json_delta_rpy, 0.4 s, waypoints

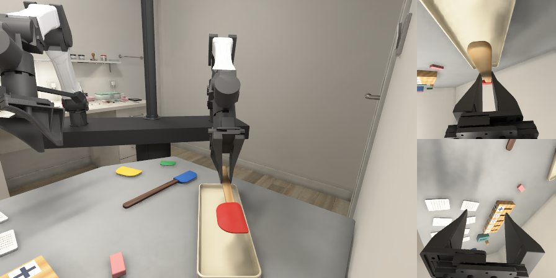R 542 -227 174, 43 11 -89, 57 73 37, 72. L 633 157 98, 70 -14 -70, 21 98 2, 18. Camera 1079 -9 346, -92 25 -30, 25 97 3

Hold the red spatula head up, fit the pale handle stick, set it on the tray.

{"right": {"position": {"x": 1.3, "y": -0.6, "z": 0.4}}, "left": {"position": {"x": -0.8, "y": -0.1, "z": -1.3}, "grip": 0.11}}
